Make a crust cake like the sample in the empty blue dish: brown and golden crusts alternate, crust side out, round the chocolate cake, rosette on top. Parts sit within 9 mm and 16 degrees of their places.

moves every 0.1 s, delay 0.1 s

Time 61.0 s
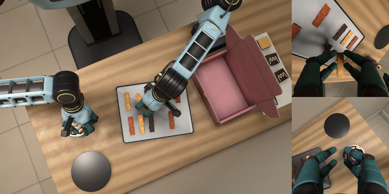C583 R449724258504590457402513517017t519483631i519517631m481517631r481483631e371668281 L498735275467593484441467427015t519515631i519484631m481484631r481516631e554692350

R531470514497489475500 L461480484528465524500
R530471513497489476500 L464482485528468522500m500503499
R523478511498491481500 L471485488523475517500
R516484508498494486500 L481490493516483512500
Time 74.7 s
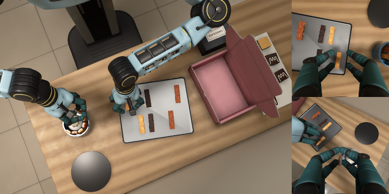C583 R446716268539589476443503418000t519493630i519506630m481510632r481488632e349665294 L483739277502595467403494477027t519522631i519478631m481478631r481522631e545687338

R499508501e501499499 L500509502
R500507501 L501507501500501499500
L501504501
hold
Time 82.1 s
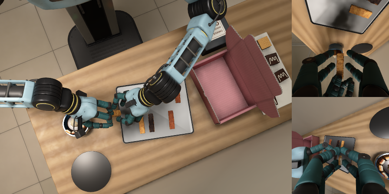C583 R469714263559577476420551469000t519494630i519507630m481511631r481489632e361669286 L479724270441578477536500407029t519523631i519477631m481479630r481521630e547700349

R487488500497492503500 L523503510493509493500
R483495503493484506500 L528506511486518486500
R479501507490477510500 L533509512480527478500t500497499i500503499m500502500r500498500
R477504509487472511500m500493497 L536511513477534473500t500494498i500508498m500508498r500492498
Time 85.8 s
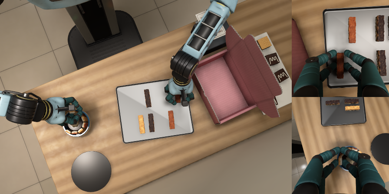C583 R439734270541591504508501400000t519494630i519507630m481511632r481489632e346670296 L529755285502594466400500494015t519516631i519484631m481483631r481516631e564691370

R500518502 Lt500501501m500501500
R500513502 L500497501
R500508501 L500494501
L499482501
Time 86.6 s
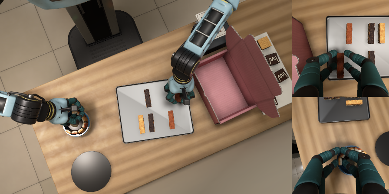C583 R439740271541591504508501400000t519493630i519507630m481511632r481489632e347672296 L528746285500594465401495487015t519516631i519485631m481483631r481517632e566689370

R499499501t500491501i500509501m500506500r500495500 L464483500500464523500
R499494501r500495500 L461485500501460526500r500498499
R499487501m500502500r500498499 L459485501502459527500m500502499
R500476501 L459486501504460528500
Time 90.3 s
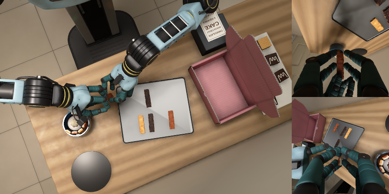C583 R466715276564577497435551443000t519495631i519508631m481510632r481488631e355668289 L472725285452578458566500425015t519516631i519484631m481484631r481516631e545712360

Lm500504500
hold
hold
Lm500505499
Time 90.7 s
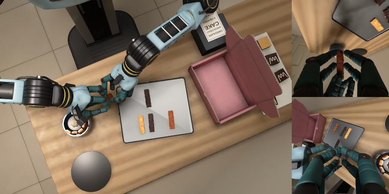C583 R466715275564577497435551443000t519495631i519508631m481510632r481488631e355668289 L472725285452578458566500425015t519516631i519484631m481484631r481516631e545712360

Lt500507500i500493500m500497499r500505499
R500498501t500502499 L500499501m500495499r500506499
R500496501 L501498502m500494499r500507499
R498492499 L504497505m500495500r500505500
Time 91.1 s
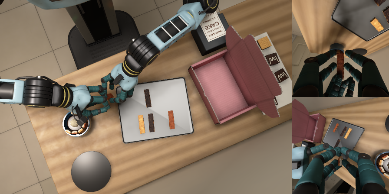C583 R466715275564577497435551443000t519495631i519508631m481510632r481488631e355668289 L472725285453578459566500425024t519520631i519480631m481482631r481519630e545712360

R496488498 L508498509499501499500
R493485496499498500500i500497499 L512500511499502498500r500501501
R490485496497495501500 L515502508497507495500
R485491496493487503500 L515505498492516487500m500499500
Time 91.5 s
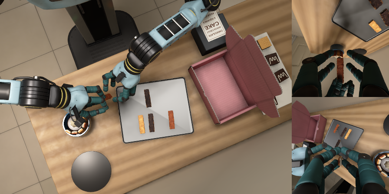C583 R464711275564577497436551443000t519495631i519508631m481510632r481488631e354667290 L474724287453578458565499424029t519523631i519477631m481478631r481523630e547712363

R482498497489478505500 L515508488487526478500t500498500i500501500m500501500r500499500
R479504498486471506500 L514510480485533472500t500495498i500507498m500507498r500494498
R477506498485468507500 L514511477485538469500t500499500i500501500m500501500r500498500
R476506499485467506500 L514510476485540468500
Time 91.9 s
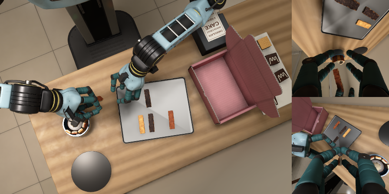C583 R458710273560580502448541425000t519495631i519508631m481510632r481488631e351666292 L479727284459582459541477412026t519521631i519478631m481479631r481522631e550707360

R476505499486466505500 L514510476486541468500i500498501
R476505499487465504500 L515510477488542469500
R477506500487464503500 L515510477490542469500
R477506499488464503500e498497501 L515510476492543469500
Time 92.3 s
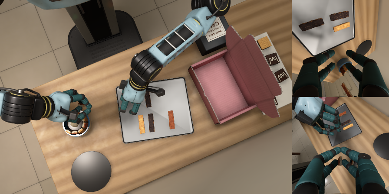C583 R450712273552585510481523405000t519495631i519508631m481510632r481488631e349667293 L484731275473588461482456412026t519521631i519479631m481479631r481521631e550700351

R477506499489464502500 L515510476493544469500
R476505499490464501500 L514510476495544470500
R476506500491464500500 L515510477496544470500
R477506499492464499500 L514510477498544471500
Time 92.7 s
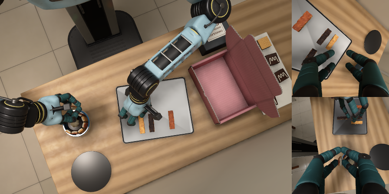C583 R441714272543588519523510403000t519495631i519508631m481510632r481488631e348666294 L489735266487592464427466441026t519521631i519479631m481479631r481521631e547693343

R479506500493467499500 L513510479499541473500
R485506500495474499500 L510509484501531480500
R490506500497483499500 L507508490501520487500
R496507501 L504508496500510494500
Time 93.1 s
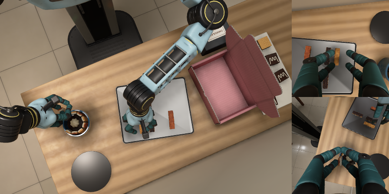C583 R433717272535590527559501419000t519495631i519508631m481510632r481488631e347667295 L494739258500594466401494484026t519521631i519479631m481479631r481521631e543687336

R499508502499497500500 L502508500
R500506502 L501506502
hold
L500501501500500500500
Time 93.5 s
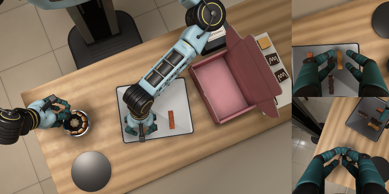C583 R432719272534590529565500424000t519495631i519508631m481510632r481488631e348668295 L495742257502594466400500493026t519521631i519479631m481479631r481521631e542687336

R501500501
hold
hold
hold
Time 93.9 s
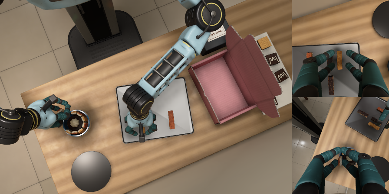C583 R432720272534590529565500424000t519495631i519508631m481510632r481488631e348668295 L495742257502594466400500493026t519521631i519479631m481479631r481521631e541687335

hold
hold
L501499502
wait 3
R500500501500500501500 L501502501500499500500t500498500i500502500m500502500r500498500
R500501501501499501500 L501506501500498500500t500495498i500507498m500507498r500493498
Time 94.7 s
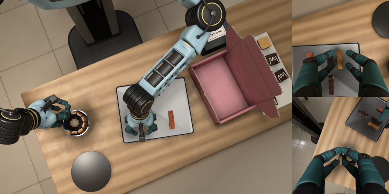C583 R432720272534590529565500424000t519495631i519508631m481510632r481488631e348668295 L495742257502594466400500493026t519521631i519479631m481479631r481521631e542687336

R500507501501499502500 L501514500500497500500t500498499i500503499m500503499r500497499
R500514501501499502500 L501521500500497500500t500501500i500499500m500499500r500501500
R501521501 L501526500t500502501i500497501m500497501r500503501
R501522501 L501526501i500498501
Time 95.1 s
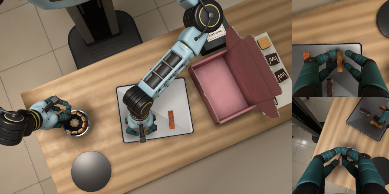C583 R432723272531590530566502425000t519495631i519508631m481510632r481488631e349669294 L495748256503594466401500490022t519519630i519481630m481482630r481518630e540689335

R502518500 L500521502499499500500
R502512499 L500513502
R503508499 L501506502
R503507499 L501502501t500496500i500504500m500504500r500496500
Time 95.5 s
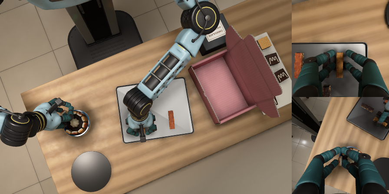C583 R433729271531590530566503425000t519495631i519508631m481510632r481488631e350671294 L495755256504594466401500489024t519520631i519480631m481480631r481520631e539692336

R502508499 Lt500497499i500505499m500505499r500495499
R501509500 Lt500494498i500510497m500510497r500490497
R501512501 Lt500494498i500510497m500510497r500490497
R501516501
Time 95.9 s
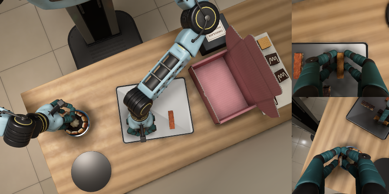C583 R433732271531590530566502425000t519495631i519508631m481510632r481488631e351672293 L495755256504594466401500489013t519515630i519486630m481484630r481516630e539692336

R501518501
R500518502 L501497502
R500513502 L501488502t500504502i500493503m500500501r500500501
R500508502e502499498 L500478502
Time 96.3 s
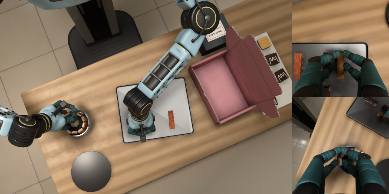C583 R433739271531590530566502425000t519495631i519508631m481510632r481488631e351674293 L495755256504594466401500489004t519512629i519492628m481485630r481516630e539692336

L499471503502499502500m500500501
Rt500501499 L499471505504497504500
Rt500498499i500500499m500496498r500505498 L499475509508494508500
Rt500492500i500505500m500502499r500499499 L498481512511491511500
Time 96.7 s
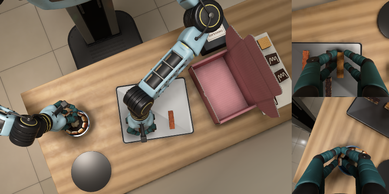C583 R433740271531590530566502425000t519495631i519508631m481510632r481488631e352673292 L495746257502595468401497487014t519516631i519485631m481483632r481517631e541689336

Rt500489500i500509500m500506499r500496499 L498485514513489513500
Rt500490501m500506500r500495500 L497487515514488513500r500498500
R500494501m500505500 L497487516515488513500m500502499
R500487501r500498500 L497487516515487512500
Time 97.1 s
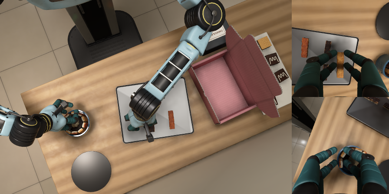C583 R433740271531590530566502425015t519484631i519515631m481515631r481484631e352673292 L494740262491598483405486473015t519516631i519485631m481483632r481517632e541688336

R501475501t500499500m500501500 L497487516516487512500
R502467502t500501500 L497487516516488511500r500498499
R506469505499500499500t500501500 L497487516517488511500m500502499
R514476509498499496500 L497487516517488510500
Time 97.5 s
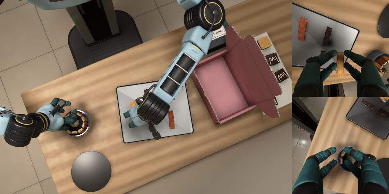C583 R433732271531590530566502425018t519483631i519517631m481517631r481483631e351672293 L492736268478598500413481455015t519516631i519485631m481484631r481516632e541688335

R529480516494497492500 L497487515518488509500
R543479523491495488500t500498500i500501500m500501500r500499500 L497487515518488509500
R553477529488494486500 L497488516518489509500m500503500r500497499
R557476532487493484500 L497488516518489508500
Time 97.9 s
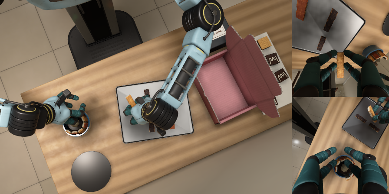C583 R444724276539589524568490428018t519483631i519517631m481517631r481483631e351670292 L491731273467593517423483439015t519516631i519485631m481484631r481516631e540687334

R559475533486493484500e520498486 L497488516519490507500
R559475532486493484500e525498484 L497488516519490507500
R558476532486494484500e531497483 L497489515518491506500m500503499
R555477530487495485500 L498491513516492505500e498496497
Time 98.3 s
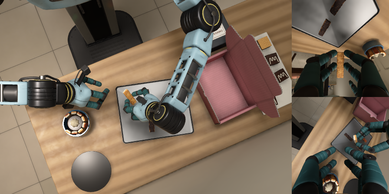C583 R465716286553584513570466437020t519482631i519518631m481518631r481482631e358670287 L490727279456584532432492427015t519516631i519485631m481484632r481516631e539688334

R543482525489496488500 L498493509511495503500
R530487518492497491500
R515493510 L499498503502499500500
Lr500497498
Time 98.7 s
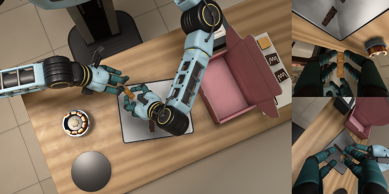C583 R480710293563578505567450446020t519482631i519518631m481518631r481482631e368669282 L489725281451578539437500422015t519516631i519485631m481484632r481516631e539687333

Lm500503498
R500500501
hold
hold
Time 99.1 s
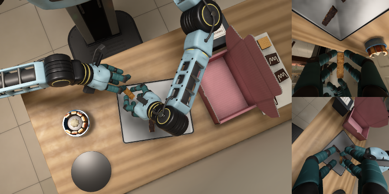C583 R480709293564577505567448446020t519482631i519518631m481518631r481482631e369669282 L489725282451578539437500422015t519516631i519485631m481484631r481516630e539687333

hold
R502502501 L500499501r500496500
R504506500
R507512497
R508516496t500505500i500496500m500495500r500504500 Lm500503500
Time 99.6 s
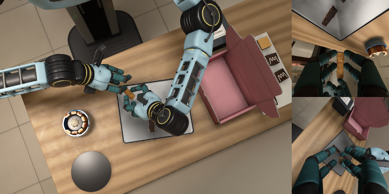C583 R481710293564577505567448446020t519482631i519518631m481518631r481482631e370670282 L489725281451578539437500422015t519516631i519485631m481484631r481516631e539687333

R506514497
R503508498t500505500i500496500m500495500r500504500 Lm500504500
Rt500505500i500496500m500495500r500504500
Rt500505500i500496500m500495500r500504500
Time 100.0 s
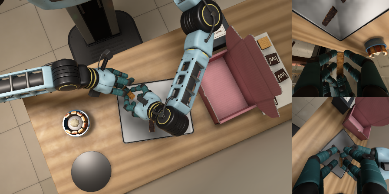C583 R483715291564577505567449446012t519486631i519515631m481514631r481486631e372672281 L489725281451578539437500422015t519516631i519485631m481484631r481516631e539687333

Rt500505500i500496500m500495500r500504500
Rt500505500i500496500m500499500r500499500
Rt500505500i500496500r500499500 Lm500504498
Ri500496500m500500499
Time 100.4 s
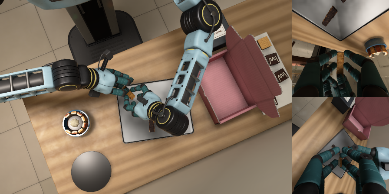C583 R483715291564577505567448446002t519492631i519510631m481511632r481487631e372672281 L489725281451578539437500422015t519516631i519485631m481484632r481516631e539687333

Ri500496500
Ri500497500m500498499r500501499
Rt500504498i500495498m500493498r500506498
Ri500496498 Lr500497498
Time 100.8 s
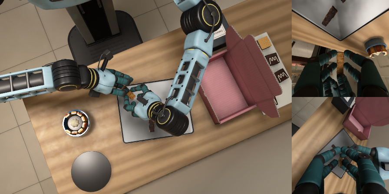C583 R483715291564577505567448446000t519494632i519508631m481511631r481486631e372672281 L489725281451578539437500422015t519516631i519485631m481484631r481516631e539687333

Rt500500499i500500499m500497499r500503499 Lm500504499
Rt500492500i500506500m500504500r500498500
Rt500487500i500510500m500508500r500495500
Rt500488500m500508500r500494500 Lr500496499
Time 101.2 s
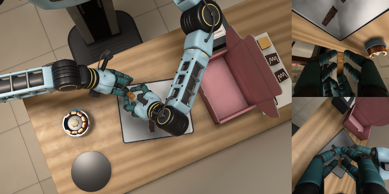C583 R483715291564577505567448446000t519493631i519509631m481511631r481487631e372672281 L489725281451578539437500422015t519516631i519485631m481484631r481516631e539687333

hold
Rr500498500 Lm500504499
hold
Ri500501500
